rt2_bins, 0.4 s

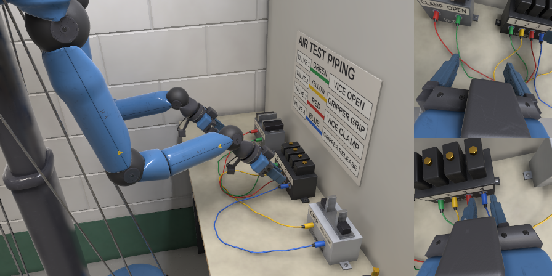R 608 -135 87, 68 -8 -73, -13 -99 0, 30. L 504 92 137, 69 -9 -72, -14 -99 0, 94. Base. Camera 165 -953 770, 22 83 -51, 96 -28 -5

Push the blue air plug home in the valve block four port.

0 137 126 108 127 127 128 173 128 128 128 128 128 128 1 128 128 128
